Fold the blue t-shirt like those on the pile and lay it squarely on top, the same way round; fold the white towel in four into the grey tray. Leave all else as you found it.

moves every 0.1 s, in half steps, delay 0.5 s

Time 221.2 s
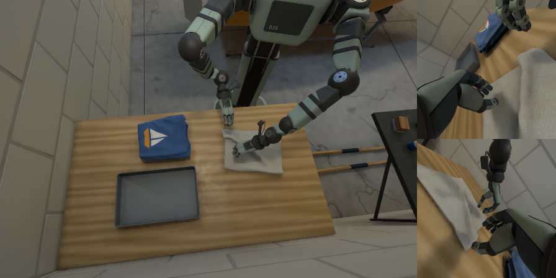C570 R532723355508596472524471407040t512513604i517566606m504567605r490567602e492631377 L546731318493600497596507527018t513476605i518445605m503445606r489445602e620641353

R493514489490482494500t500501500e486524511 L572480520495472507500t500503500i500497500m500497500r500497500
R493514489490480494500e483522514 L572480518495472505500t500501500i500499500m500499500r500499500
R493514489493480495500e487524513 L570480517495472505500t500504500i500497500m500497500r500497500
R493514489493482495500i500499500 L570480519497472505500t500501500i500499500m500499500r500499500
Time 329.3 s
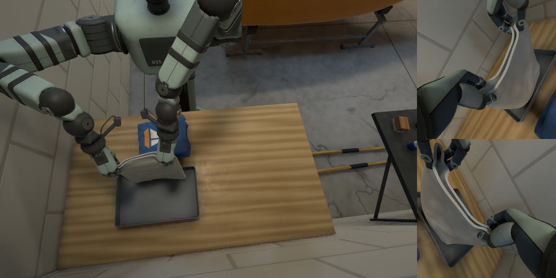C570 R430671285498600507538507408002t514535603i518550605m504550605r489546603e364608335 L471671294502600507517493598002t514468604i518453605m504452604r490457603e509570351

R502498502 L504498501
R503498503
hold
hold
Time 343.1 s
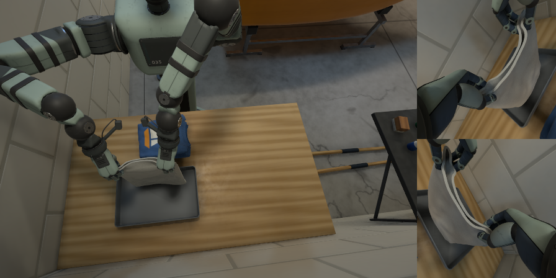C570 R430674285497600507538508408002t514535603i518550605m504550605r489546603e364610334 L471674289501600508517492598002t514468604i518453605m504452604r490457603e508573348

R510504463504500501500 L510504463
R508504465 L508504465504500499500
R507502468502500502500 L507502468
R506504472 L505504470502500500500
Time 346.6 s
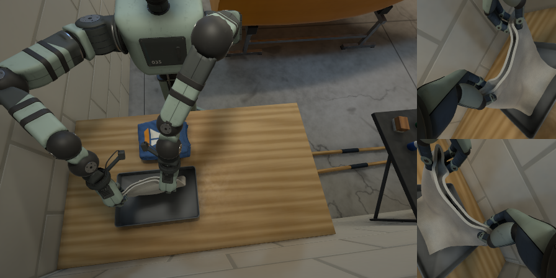C570 R433681264494599515540516410002t514535603i518550605m504550605r489546603e378612323 L473682274502599515513485598002t514468604i518453605m504452604r490457603e506585338

hold
hold
hold
L503498503
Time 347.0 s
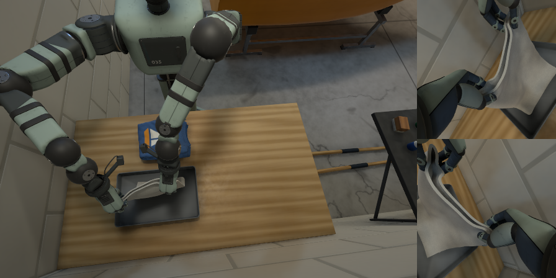C570 R433681260493599514543516411002t514535603i518550605m504550605r489546603e381611322 L473682273502599515510485598002t514468604i518453605m504452604r490457603e506586337

R501498504 L503498505
hold
R501496504500500500500
hold
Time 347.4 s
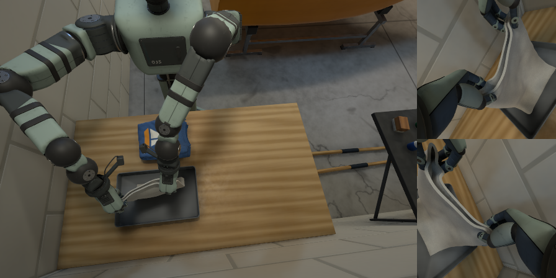C570 R433681260493599514543516411002t514535603i518550605m504550605r489546603e381611322 L473682273502599515510485598002t514468604i518453605m504452604r490457603e506585337

hold
hold
hold
hold
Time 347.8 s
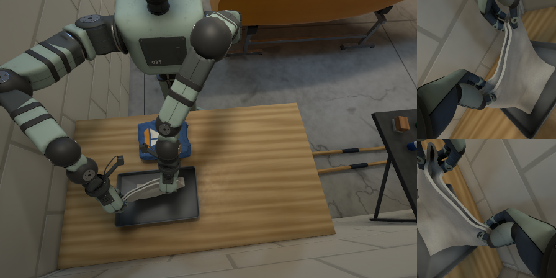C570 R433681260492599514543516411002t514535603i518550605m504550605r489546603e381611322 L473682274502599515510485598002t514468604i518453605m504452604r490457603e506585338

R501510496 L504508491498502500500
R501520487500502498500 L504518481
R500526484498504498500 L504524474500504500500
R500524484498504498500 L504522472498504500500
R499526486 L502522475498504500500
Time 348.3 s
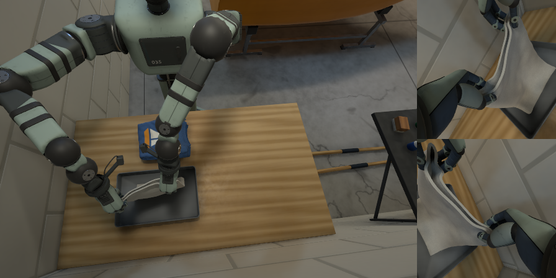C570 R433680260493599514543516411002t514535603i518550605m504550605r489546603e381611322 L473682274502599515510485598002t514468604i518453605m504452604r490457603e506585338

R501524485498504498500 L505522476498504500500
R501526485496504499500 L505524478496504501500
R501528485496504499500 L503526477
R501530485496504499500 L503530477494502501500
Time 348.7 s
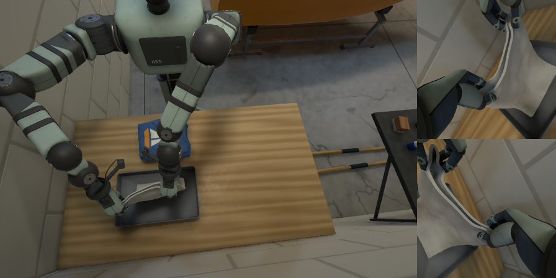C570 R433684257494599514542515411002t514535603i518550605m504550605r489546603e382613321 L473685270502599515512485598002t514468604i518453605m504452604r490457603e505589335

R501532487496502499500e508532492 L503530477494502501500
R501530487493502497500e506532492 L505530476494504501500
R499530488 L503528477494504501500
R499530488493502497500 L504530481494502501500e509546484
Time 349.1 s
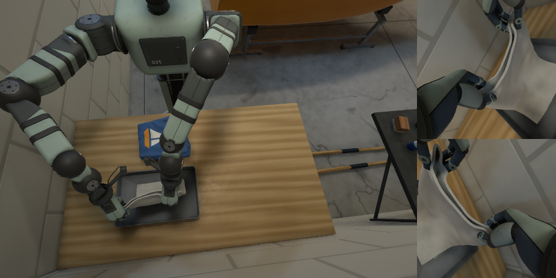C570 R433690254495599513540513409002t514535603i518550605m504550605r489546603e383617319 L474690264502599513515487598002t514468604i518453605m504452604r490457603e505595331

R502532491493502497500 L504532483492500502500e511548483
R502532491491502498500 L505532485492500502500e507546486
R502532491491500498500 L503532485492500502500e504546489
R502532489493500497500 L503532485492498502500e500546492
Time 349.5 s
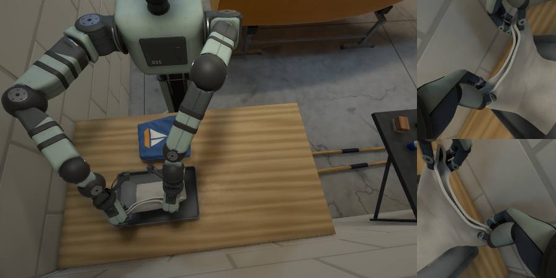C570 R433697250496599510538510408002t514535603i518550605m504550605r489546603e384622318 L474697258501600510517490598002t514468604i518453605m504452604r490457603e505603328

R502528491493500497500 L503530487492500500500e497542495
R501518496 L503518493494500499500e495528497
R502504500498500498500 Le498514498
R503498503
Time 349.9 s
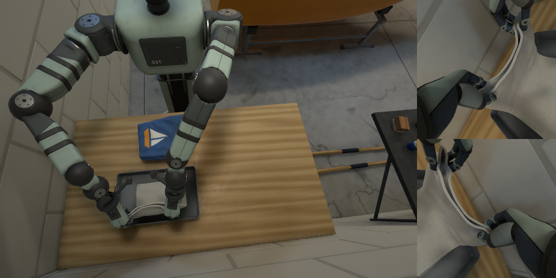C570 R433704247498600505537505407002t514535603i518550605m504550605r489546603e385627318 L474704253501600505518495598002t514468604i518453605m504452604r490457603e506611325

L503498505
hold
hold
hold
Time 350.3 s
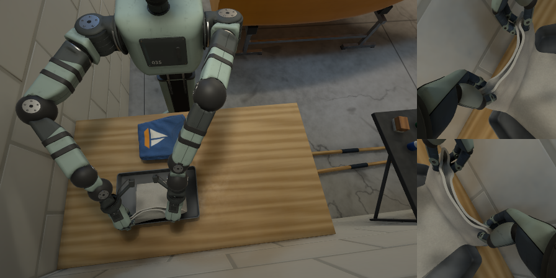C570 R433710244500600501537501407002t514535603i518550605m504550605r489546603e385631317 L474710250500600500518500598002t514468604i518452605m504452604r490457603e506618324

hold
R500506516493500497500 L502506516494500501500
R499514531489500496500 L500514529488500503500e522502497
R499518539487500495500 L500516535486500503500e522502497
R500516537487500495500 L502516536486500503500
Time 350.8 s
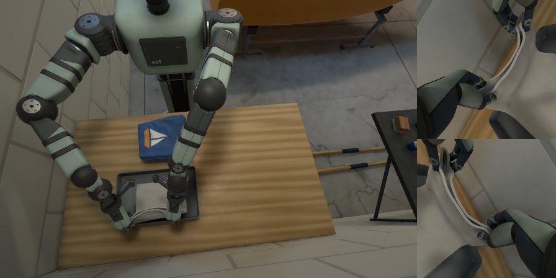C570 R433711244500600500537500407002t514535603i518550605m504550605r489546603e385631317 L475710250500600500517500598002t514468604i519452605m504452604r490457603e506618324

R500518537487500495500 L502518534486500503500
R500518535487500495500 L501520533486500503500
R499520531489500496500 L501520531488500503500
R498520529491500496500 L502520528490500502500
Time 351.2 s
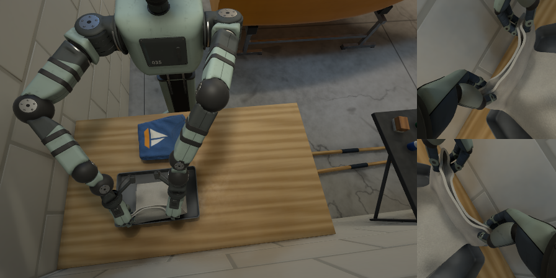C570 R433713248502600495537495407002t514535603i518550605m504550605r489546603e381632319 L474713253499600495517505598002t514467604i519452605m504452604r490457603e508618324

R500520527491500496500 L502522526492500502500
R500520527491500498500 L502522526492500502500
R502520528493500497500 L500520527492500502500e509524496
R500520527493500497500 L501520524492500502500e518526496
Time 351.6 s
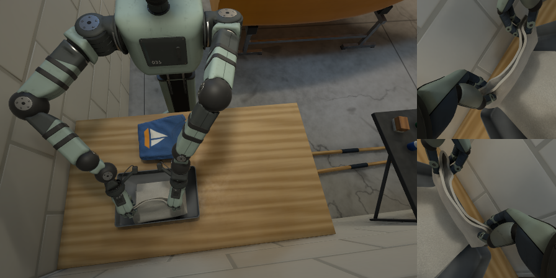C570 R433717255506599485537484408002t514535603i518550605m504550605r489546603e374636324 L474717259497599485517516597002t514467604i519452605m504452605r490457603e510618324

R500522527491500496500 L504522526492500502500e512526497
R500522527491500496500 L502520526490500502500e501528496
R500524527493500497500 L499522525492500502500
R499524525493500497500 L499522523494500501500
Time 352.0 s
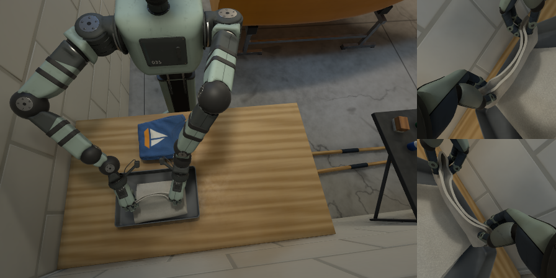C570 R432721260508598479537478410002t514536603i518550605m504550605r489546603e371639327 L474722264496598479517522596002t514467604i519452606m504452605r490457603e509620323

R501526524493500497500 L501524522494500501500
R500526527495500497500 L501526522494500501500
R499526525495500497500 L501526522494500501500
R499524523494500499500 L501522522494500501500
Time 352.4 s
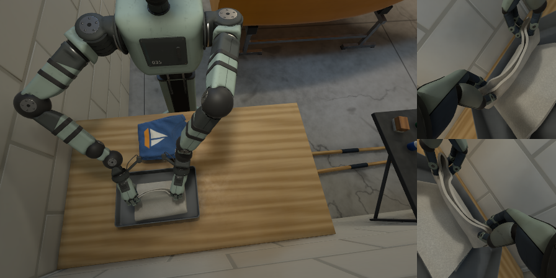C570 R432726265511596474536472411002t514536603i518550605m504550605r489546603e369644329 L474726269495596473517528595002t514467604i519452606m504452605r490457603e512625323

R502514516 L503512514
L502504508498500500500
hold
hold
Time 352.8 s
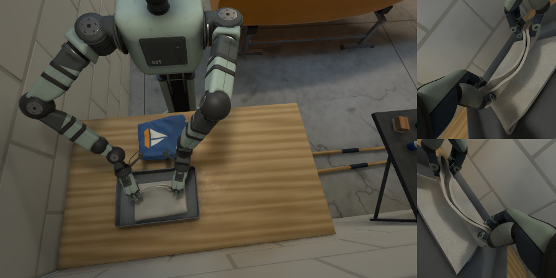C570 R432732270512595470535468412002t514536603i518550605m504550605r489546603e369648331 L474732273494595469517532593002t514467604i519452606m504452605r490457603e511630323

hold
L502498502
Rt500508497i500493498m500497499 Lt500487495
R502500502500500498500t500506498i500495498 L502498500t500494498i499505498m500502500r500497500
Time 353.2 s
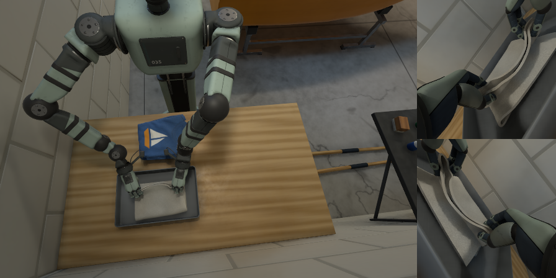C570 R432735272512594468535466413002t514536603i518550605m504550605r489546603e369651331 L474735275493594466517534592002t514467604i519452606m504452605r490457603e510634323

Rt500504498i500495498m500498499 Lt499503500i499498499m500497500r500494500
Rt499499500i500498500m499500500r500503500 L500500500t499507501i499495500m500495501r500489500
Rt499492501i500501500m500502500r500506500 Lt499506501i499497500m500497500r500493500
R500498500t499487501i500506500m500506500r501507499e499506504 L502498500500498500500t499509501i500495500m500495500r500493500
Rt499491501i500503500m500503500r500506500 L502498500t500504500i500498500m500498500r500497500
Rt500491501i500506500m500505500r500507500 Lt500505500i500495500m500495500r500495500
R501498506t500497500i500502500m500502500r500504500 L501500506500500498500t500501500i500499500m500498500r500498500
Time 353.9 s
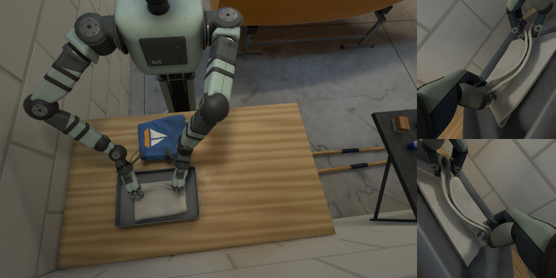C570 R432735272513594468535465413003t514535603i518551605m504550605r489546603e369651331 L474735275493594467517534593005t513469604i518450605m504450605r490453602e510634323

R503496512502500502500t500496500i500505500m500505500r500506500 L501498512502500498500t500504500i500496500m500496500r500496500
R502496516505500503500t500498500i500502500m500503500r500503500 L498496517504500499500t500502500i500498500r500498500
R500496516507500503500t500496500i500504500m500505500r500504500 L500494518506500501500t500505500i500495500m500495500r500495500
R500496516m500502500 L500496518506500501500t500502500i500498500m500498500r500498500
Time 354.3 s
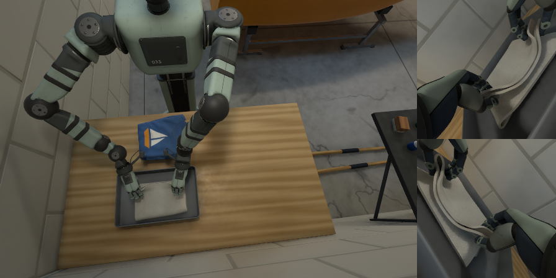C570 R432735272513594468535465413018t513524604i518555605m503554605r490554602e369652332 L474735274494594467516534593018t513476605i518446605m504446605r490445602e510634323

R502496516504500501500t500497500m500502500r500502500 L500496516506500499500t500503500i500497500m500497500r500497500
R500496516505500503500i500502500m500501500r500502500 L500496518506500499500
R499496515505500503500 L500496518506500499500t500502500i500498500
R500496516505500503500t500499500m500501500 L498496519506500499500i500498500m500499500r500499500
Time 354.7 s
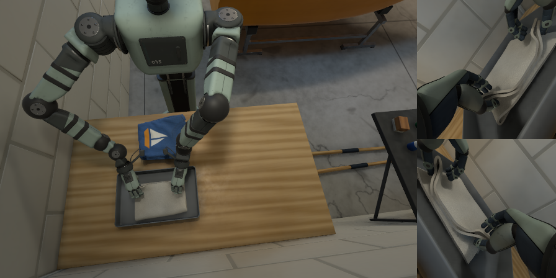C570 R432735274512595470535468412026t513520604i518559605m503559605r490559602e368651332 L473734277495595468516532593024t512479605i518442605m504442605r490442603e510634323

R500496516507500503500m500501500 L498496519
R501496514 L499496515504500499500
hold
hold
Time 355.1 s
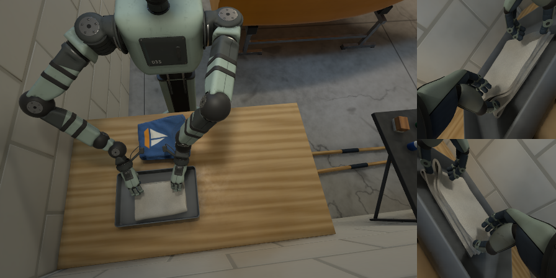C570 R431734277511596474536472411032t512517604i518562605m503561605r490562602e367649333 L473734280495596473516528595030t512482604i518439605m504439605r490438603e511632323

hold
hold
hold
hold
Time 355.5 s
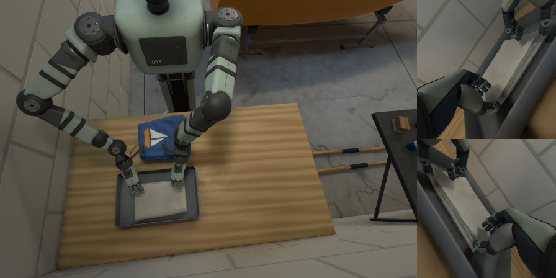C570 R431734280510597477536475410033t512517604i518562605m503562605r490563602e366648333 L473734283496597476517524596032t512483604i518437605m504438605r490438603e511631323

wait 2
R502478502502500502500t500498500i500502500m500502500r500502500 L502480502502500500500t500502500i500498500m500498500r500498500
R502458502505500503500 L503460503504500501500i500499500
R502448502505500503500t500496500i500503500m500503500r500503500 L505450503506500501500t500504500i500497500m500496500r500496500
R503450503507500503500t500498500m500501500 L507450503506500499500t500501500i500499500m500499500r500499500
R502448502507500505500t500496500i500503500m500503500r500504500 L505450503506502499500t500504500i500496500m500496500r500496500
R504450501507500505500t500499500i500501500m500501500r500502500e494472499 L509452502506500499500t501501500i500499500m500499500r500499500
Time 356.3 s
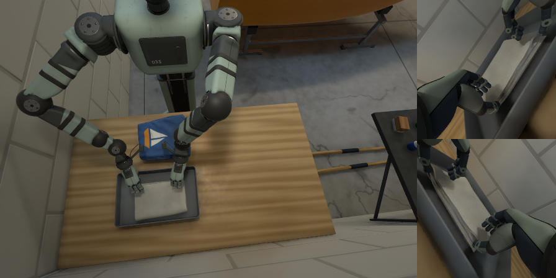C570 R431734280510597478536476410033t512517604i518562605m503562605r490563602e366648333 L473733283496597477517524596033t512483604i518437605m504438605r490438603e511631323

R512450506507500503500t500496500i500504500m500505500r500504500 L520450508506498501500t501505500i500496500m500496500r500496500
R519450512507502503500t500499500i500501500m500501500r500501500 L534448513506498501500t500501500i500499500m500499500r500499500
R524446513507504503500t501496500i500505500m500504500r500504500 L542448515506496499500t500504500i500496500m500496500r500496500
R525446513507504503500t501499500i500501500m500501500r500501500 L543450517508496498500t500501500i500499500m500499500r500499500
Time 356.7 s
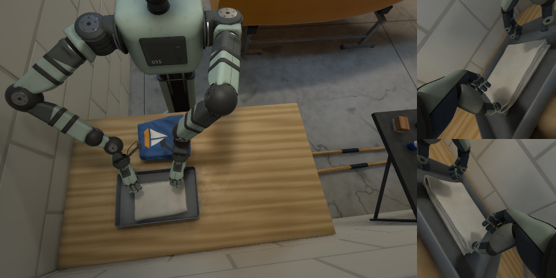C570 R431723280508598482537480409039t512514604i518565605m503565605r490565602e363641334 L473723284497598480517520597038t512486604i518435605m504435605r490435603e514622323

R524448513507504503500t500496500i500504500m500504500r500504500 L542448515508496498500t500504500i500496500m500496500r500496500
R522450514507504503500t500499500i499500500m500501500r500501500 L540448515506496499500t500501500i500499500m500499500r500499500
R522450514507504503500t500496500i499504500m500504500r500504500 L540450515506496499500t500505500i500496500m500496500r500496500
R524448513507504503500t500499500i500501500m500501500r500501500e530466477 L540448515506496501500t500502500i500499500m500499500r500499500
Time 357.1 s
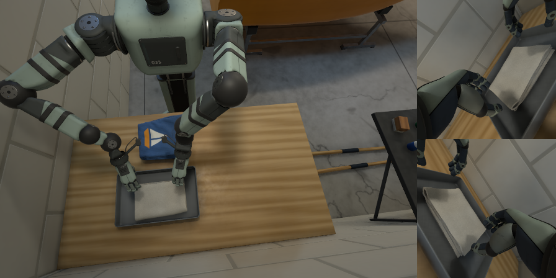C570 R434713281506599486536485408045t512511604i518568605m503568605r489569602e362635333 L478713285497599485516515598044t513489605i518432605m504432605r489432603e519612324

R524448515507504503500t500496500i500504500m500504500r500504500e532468476 L542448515506496501500t500505500i500496500m500496500r500496500
R524448513507504505500t500499500i500501500m500501500r500501500 L542448515508496498500t500502500i500499500m500499500r500498499
R522450514507504505500t500496500i500504500m500504500r500504500 L542450515508496498500t500505500i500495500m500495500r500495499
R522448514505504503500t500499500i500501500m500501500r500501500 L542448515506496499500t500502500i500498500m500498500r500498500
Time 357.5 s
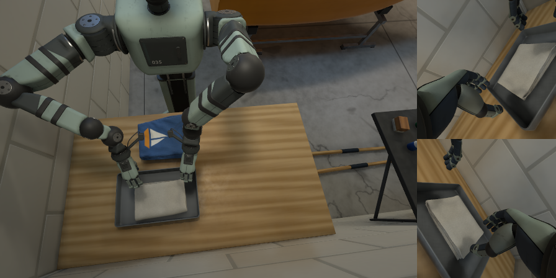C570 R438702283504600491533490406050t513508604i518571605m503571605r489572602e366628329 L487702288499599490513510599050t513492605i518429605m503429605r489429603e527600328

R522448514505504503500t500496500i500504500m500504500r500504500 L540450515506496499500t500505500i500495500m500495500r500495500
R520452514507504503500t500493500i500506500m500506500r500506500 L536452514506498499500t500507500i500493500m500493500r500493500e543474537
R512470509t500490500i500509500m500509500r500509500 L525470511504498499500t500509500i500490500m500490500r500491500
Rt500489499i500507500m500511500r500508500 Lt500510499i500490499m500489500r500492500
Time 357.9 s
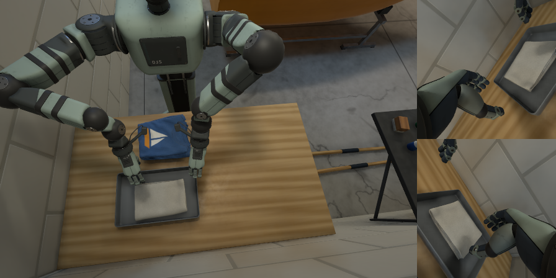C570 R443691286502600496531495405056t513506604i518574605m503574605r489575602e372620325 L496691291499600495510505599056t512495605i518426605m503426605r489426602e535590334

Rt500491499i500505500m500509500r500509500 Lr500494500
Ri500505499 Lr500495500
Ri500504499
hold
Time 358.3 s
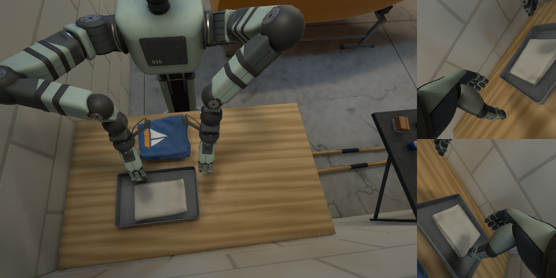C570 R447681288500600500528500404067t512500604i518579605m503579605r489580602e379611323 L504681294500600499507501600070t512502605i518419606m503420606r489419602e544582343

L501498504
R501498504
hold
hold
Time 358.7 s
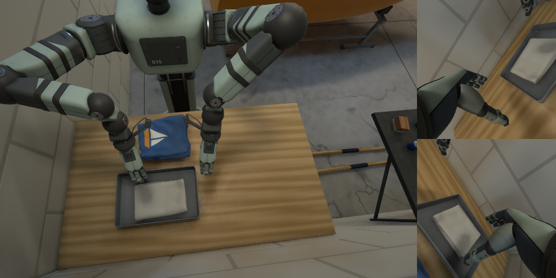C570 R447681288500600500528500404081t512490603i518587605m503589605r489590602e380610323 L504681294500600500507500600080t512510603i518412605m503411606r489411602e546582344

hold
hold
hold
hold
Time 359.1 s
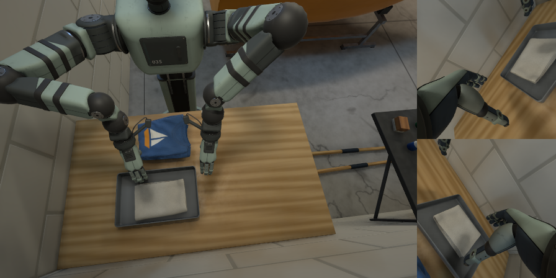C570 R447681288500600500528500404081t512489603i518589604m503589605r489590602e380610323 L504681295500600499507501600080t512510603i518412605m503411606r489410602e546582344

hold
hold
hold
hold
